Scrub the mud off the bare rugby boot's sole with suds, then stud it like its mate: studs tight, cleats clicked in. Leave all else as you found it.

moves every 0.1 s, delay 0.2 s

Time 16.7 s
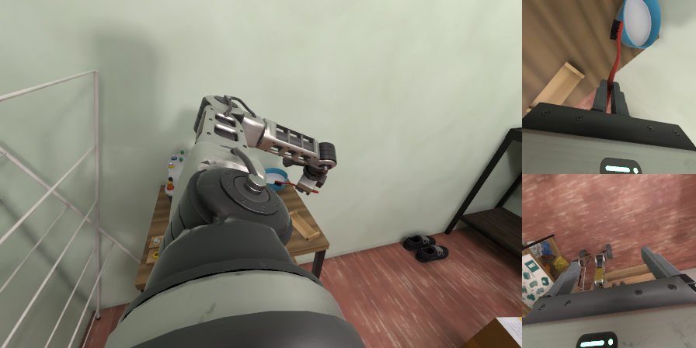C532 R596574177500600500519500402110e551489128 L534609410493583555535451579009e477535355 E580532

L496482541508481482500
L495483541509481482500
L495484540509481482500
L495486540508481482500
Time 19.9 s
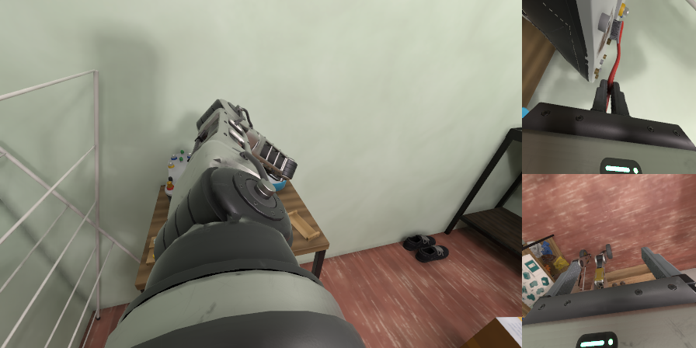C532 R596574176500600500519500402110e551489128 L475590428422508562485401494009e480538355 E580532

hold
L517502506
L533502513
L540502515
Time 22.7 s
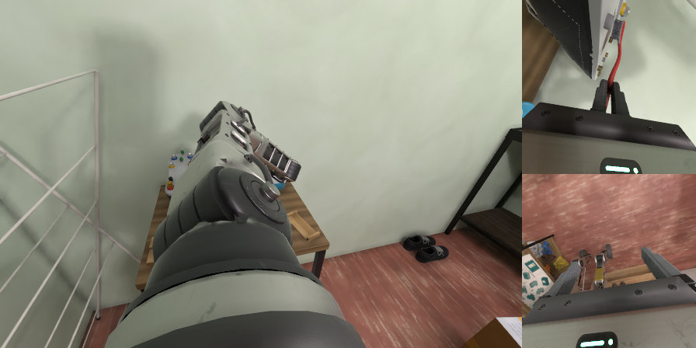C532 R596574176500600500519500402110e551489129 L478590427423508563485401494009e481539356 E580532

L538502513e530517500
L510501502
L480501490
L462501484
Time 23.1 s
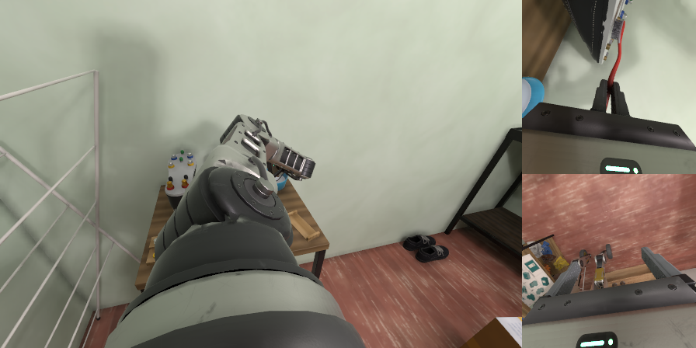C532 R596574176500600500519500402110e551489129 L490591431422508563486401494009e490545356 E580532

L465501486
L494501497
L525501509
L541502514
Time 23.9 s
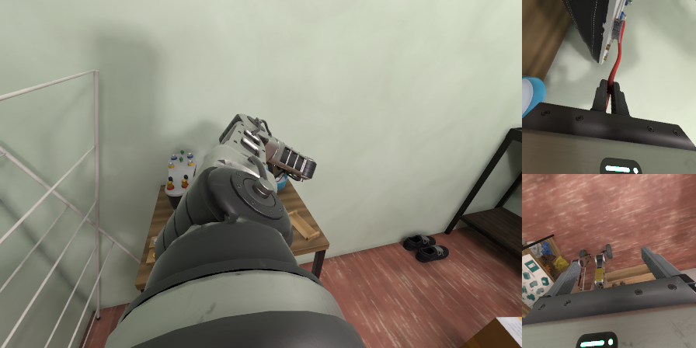C532 R596574177500600500519500402110e551489129 L489591429423508563485401494009e489544356 E580532

L462501485
L477501490
L492501497
hold
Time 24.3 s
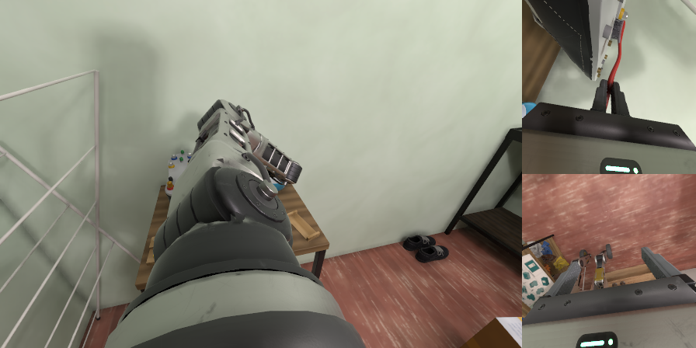C532 R596574177500600500519500402110e551489129 L476591423423508563485401494009e478537355 E580532

hold
L518502507
L535502513
L544502515
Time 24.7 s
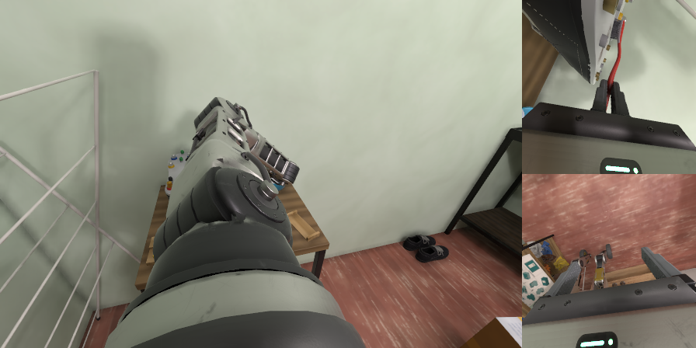C532 R596574176500600500519500402110e551489129 L478591424422508562485401494009e480538355 E580532

L539501513
L510501502
L479501490
L461501484
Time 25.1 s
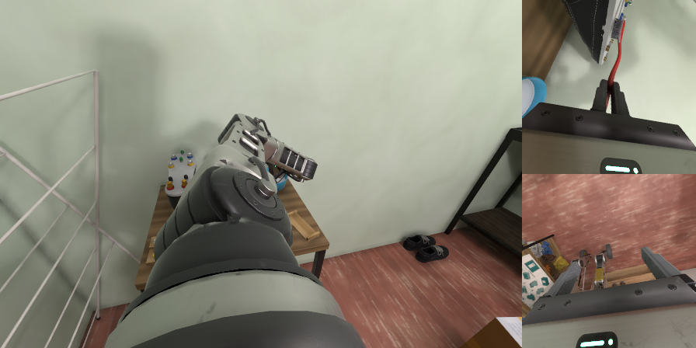C532 R596574176500600500519500402110e551489129 L489591427423508563485401494009e488544356 E580532

L464501486
L494501497
L525502508
L541502514
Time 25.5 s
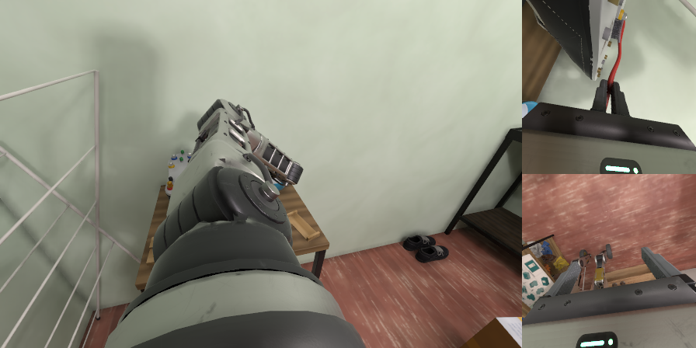C532 R596574176500600500519500402110e551489129 L481590424422508563485401494009e480538356 E580532

L538502513
L510501502
L479501490
L462501484
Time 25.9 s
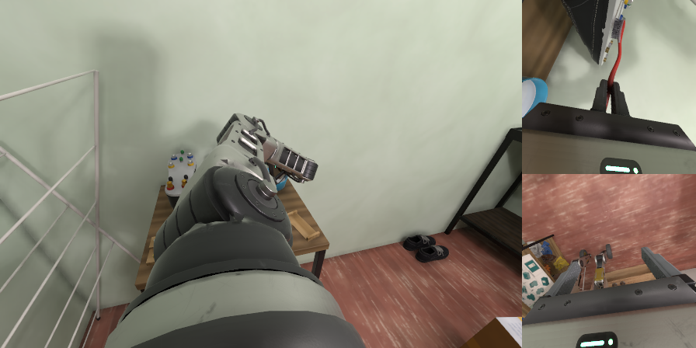C532 R596574177500600500519500402110e551489129 L489591426423508563485401494009e488544356 E580532

L464501486
L494502497
L525502508
L541502514
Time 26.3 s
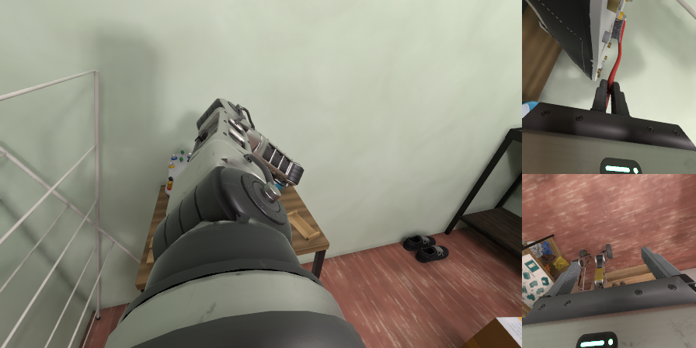C532 R596574176500600500519500402110e551489129 L481591423422508562486401494009e480538356 E580532

L538501513e527517501
L510501502e506501500
L480501490
L462502485
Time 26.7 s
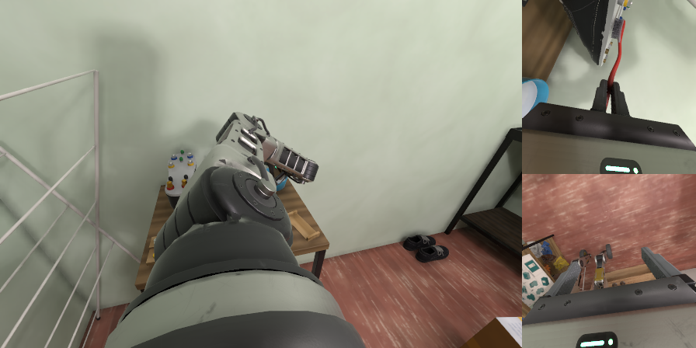C532 R596574176500600500519500402110e551489129 L490591425423508563485401494009e488543356 E580532

L464501486
L494501497
L525502509
L541502514
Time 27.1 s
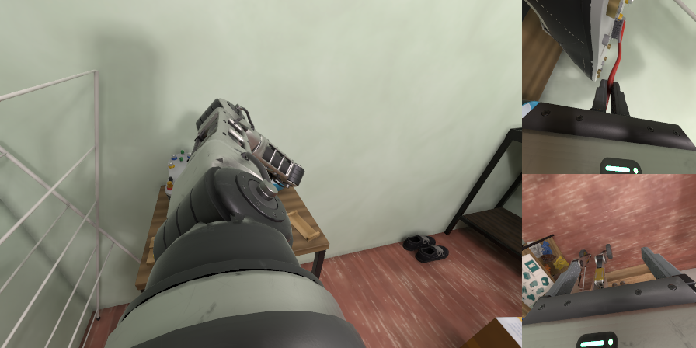C532 R596574176500600500519500402110e551489129 L480591421423508563485401494009e479538355 E580532

L539502513
L510501502
L479501490
L462501484
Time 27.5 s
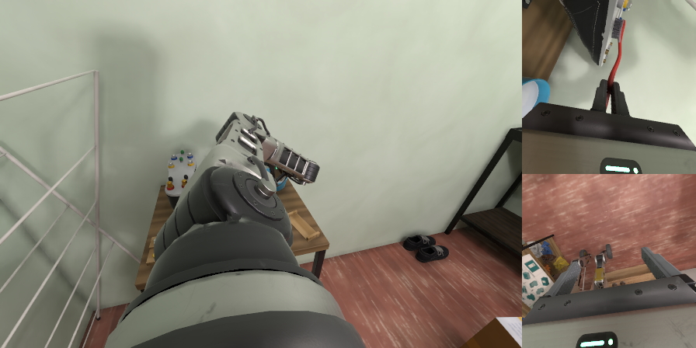C532 R596574176500600500519500402110e551489129 L490591424423508563485401494009e487543356 E580532

L464501486
L494501497
L525502508
L541502514
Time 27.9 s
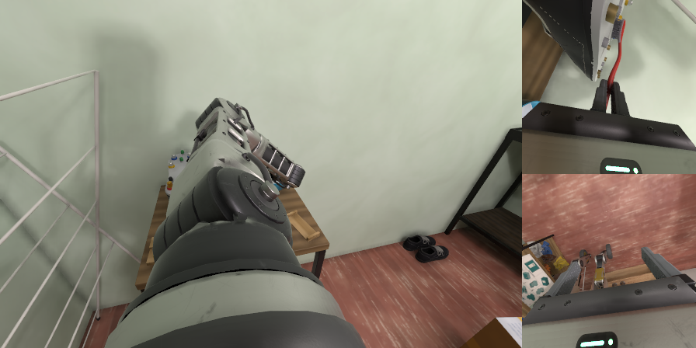C532 R596574176500600500519500402110e551489129 L482591420422508562485401494009e479537355 E580532

L538502513
L510501502
L480501490
L463501485
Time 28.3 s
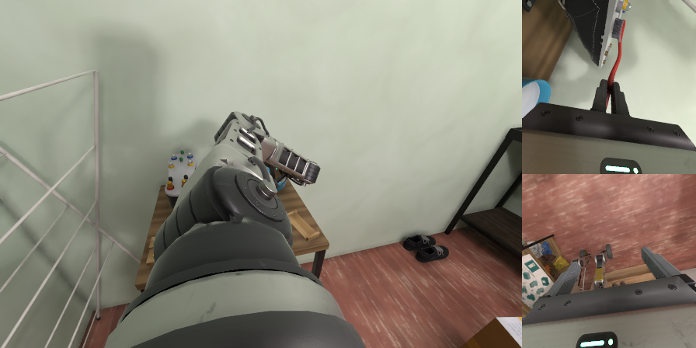C532 R596574176500600500519500402110e551489129 L490591422423508563485401494009e487543356 E580532

L462501485
L477501491
L492501498
hold
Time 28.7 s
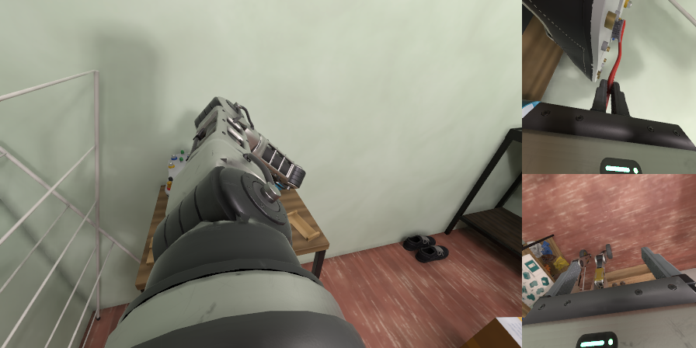C532 R596574177500600500519500402110e551489129 L478591417423508563484401494009e477535355 E580532

hold
L518501506
L535502512
L543502515
